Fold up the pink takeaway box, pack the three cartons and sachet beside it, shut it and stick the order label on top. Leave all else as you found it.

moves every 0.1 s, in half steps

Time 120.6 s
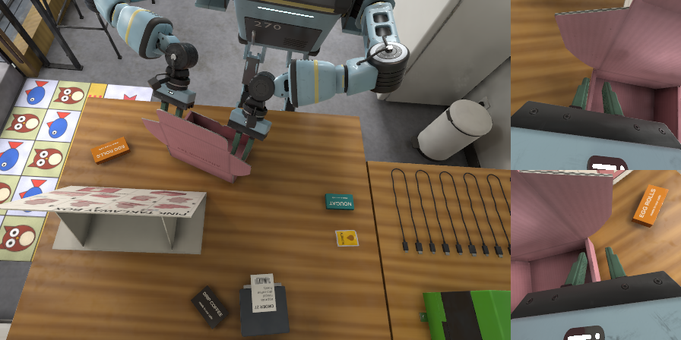C565 R446699374476580445410503543042e399644451 L502694349473578443409500542025e592633384

R390498519514516472540 L498442502
R385506500523520463526 L500464500
R390512479532524460500 L500490498
R404514465535526466500e506490469
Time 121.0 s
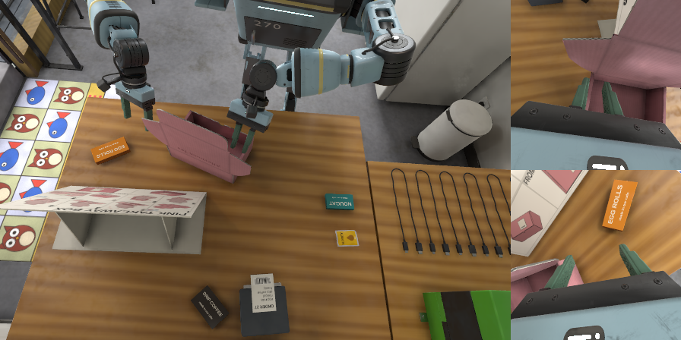C565 R421700374492592462420517558083e395645465 L502686350474578443409500542025e593629385

R420514463534528474500e516484440
R428510462532530484500
R434510465531534492500
R442518468531534496500
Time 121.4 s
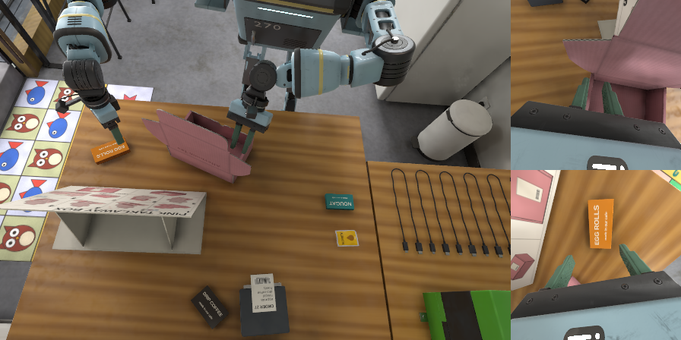C565 R405702366501599487438511578083e400642450 L502686350474578443409500542025e593630385

R453534475524528499500
R466542483516520502500
R483528494508512503500
hold
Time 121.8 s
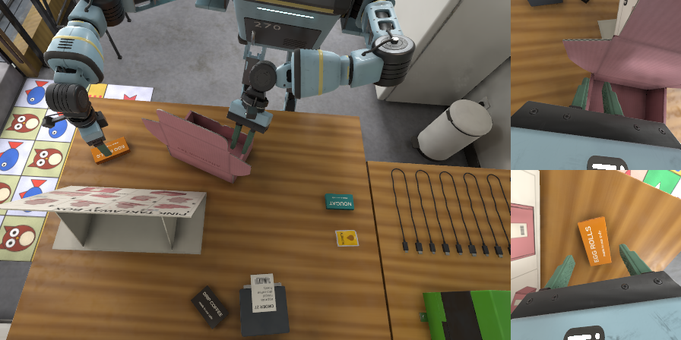C565 R398709362501600500451500587083e406645438 L502686349474578443409500542025e593630385

R498500500
hold
L500500500
R502510500
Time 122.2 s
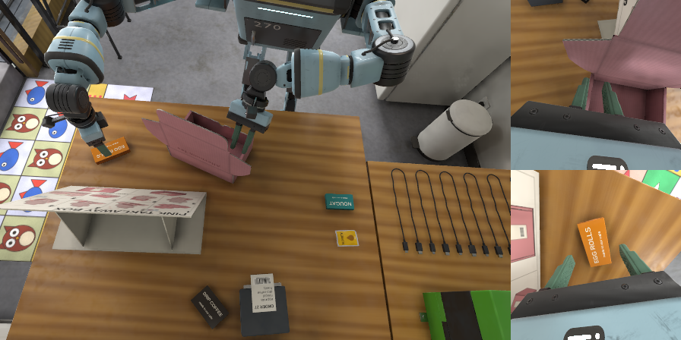C565 R397709362500600500452500588083e406645438 L502686350474578443409500542025e593630385

R502540502
R502564502500500500497
R502570500
R502556500500502500497e505520493
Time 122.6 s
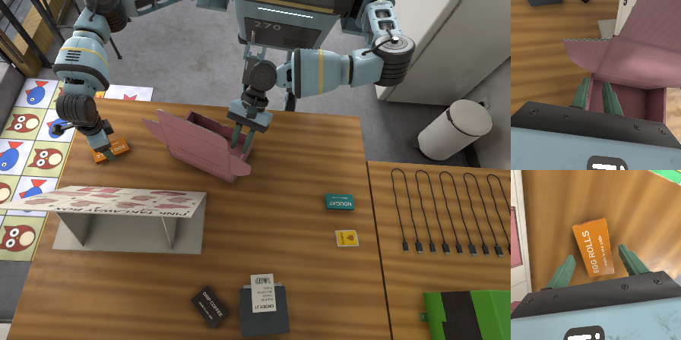C565 R398721363500600500452500588080e407650437 L502686350474578443409500542025e593630385

R500530500e503508496 Le500490500
R500506500498500500497e500496500
Re498498500
R500500500500500500497
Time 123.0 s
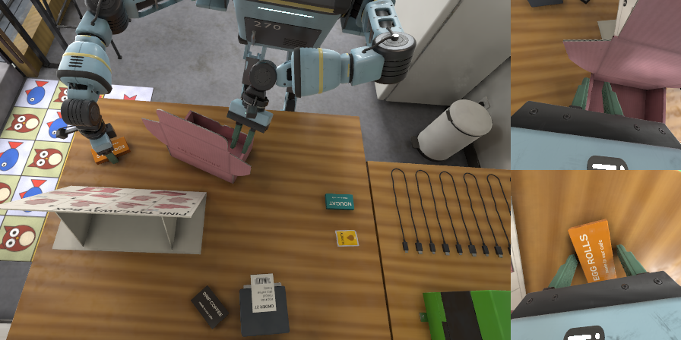C565 R398725363500600499452501588074e407651437 L502686350474578443409500542025e593628385

hold
R500498500500500500497
hold
R500500500500500500497
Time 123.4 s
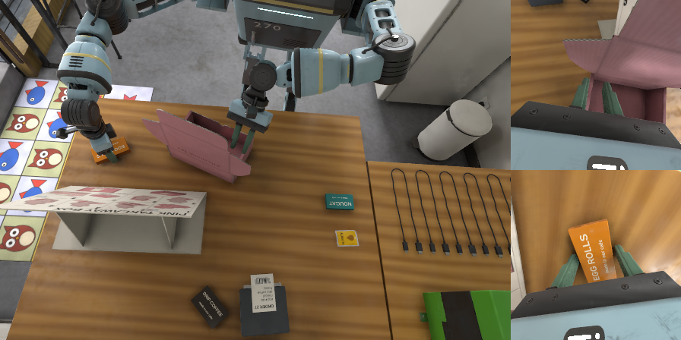C565 R398725363500600499452501588068e407651437 L502686350474578443409500542025e593628385

hold
R500500500502500500497
hold
R500500500500500500497
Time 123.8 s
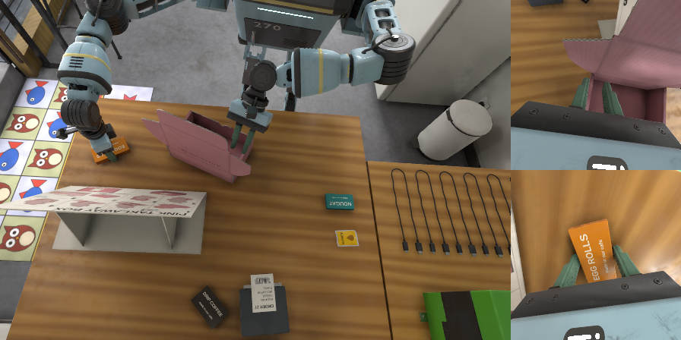C565 R398725363500600500452500588062e407651436 L502686350474578443409500542025e593629385

hold
R500500500500500500497
hold
R500500500500500500497
hold
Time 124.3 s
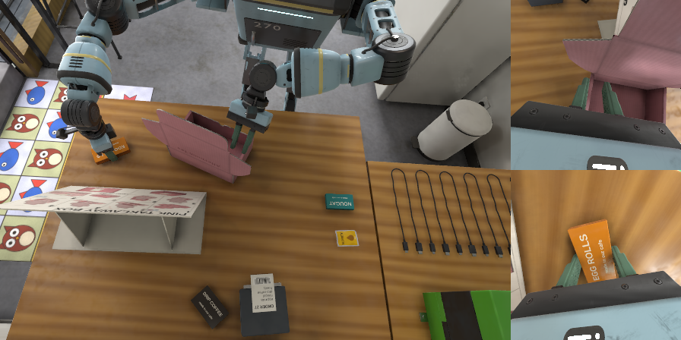C565 R398725363500600500452500588054e407651437 L502686350474578443409500542025e593629385

R500500500500500500497
hold
R500500500500500500497
hold
hold
R500500500500500500497
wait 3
R507470509498494502500 L533500494515494494500
R517440521496488501500 L568500489530488488500
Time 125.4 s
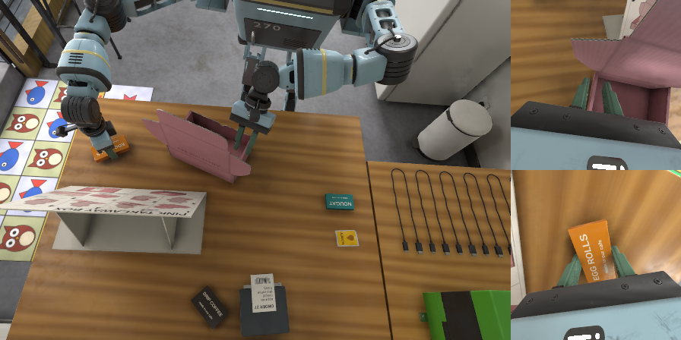C565 R399720364500600499450501586053e406650438 L507686349478583449408500539025e594628385

R535432537494478501500 L584498489536486487500
R552440551494466503500 L584500489538488487500
R569446560495458505500 L560500492528490490500
R584452564497454506500e476478557 L525500497
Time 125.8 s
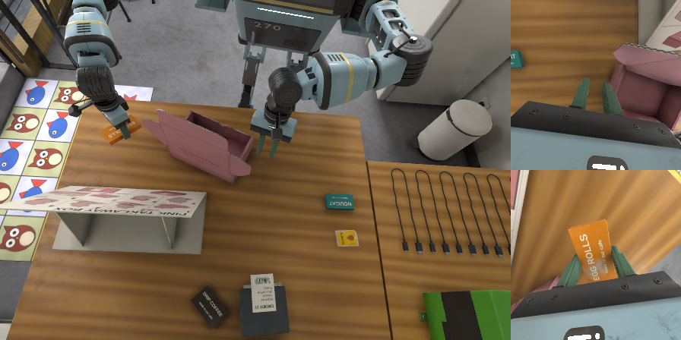C565 R412707375497600494428502570053e399644452 L522686347489594467405500532025e602628385

R597456558499456506500 L506500501502500498500
R607456545505460509500 L500500500
R614454524511468510500
R617454502515476508500e536466426
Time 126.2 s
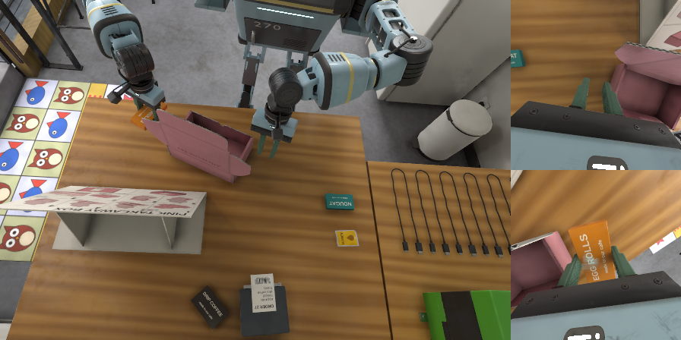C565 R435697383492600496412495548053e399640453 L522686347489594468405500532025e603628385

R617458484516482504500e551460410
R615464469512488502500
R611480455507494495500
R606500446500498486500
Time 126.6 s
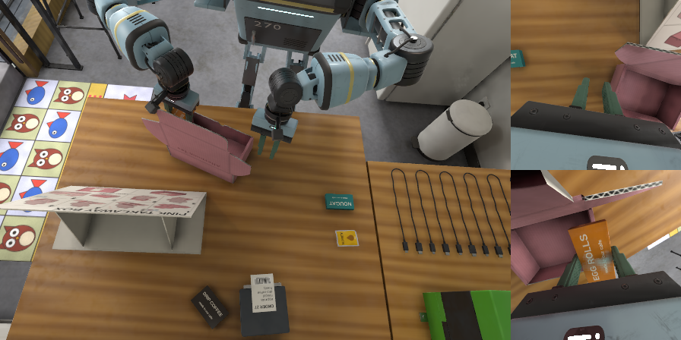C565 R461691375493600503409493540053e411634433 L522686347489594468405500532025e602628385

R583526453496500485500e543508449 L500500500
R548556470495500489500
R522552485
R507524493
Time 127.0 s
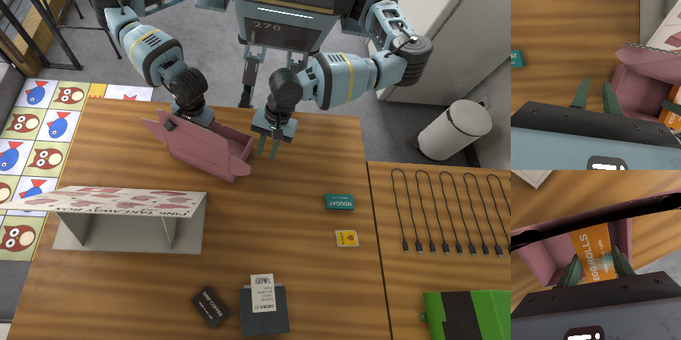C565 R470700369499600501408499540053e418637424 L522686347489594468405500532025e603628385

R500504498498500498500
hold
hold
hold
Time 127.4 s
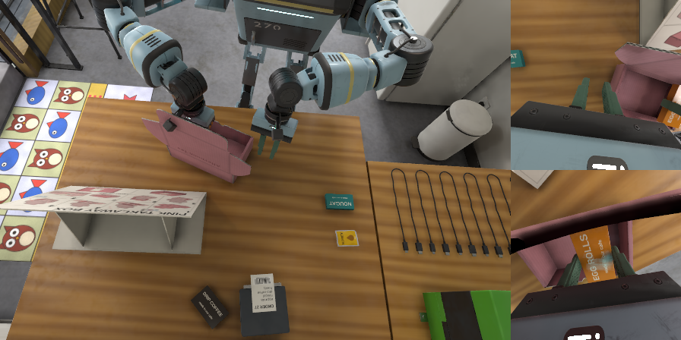C565 R470700369500600500408500540053e418638425 L522686347489594468405500532025e603628385

R502534500
R502568500
R502580500
R502574500e507530491
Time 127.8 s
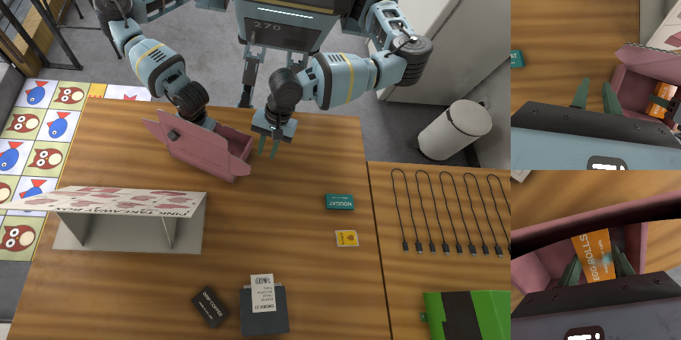C565 R471714369500600500408500540053e418644424 L522686347489594468405500532025e603628385

R502566500e507524493
R502550500498502500516
R502528500
R500508500500500500500
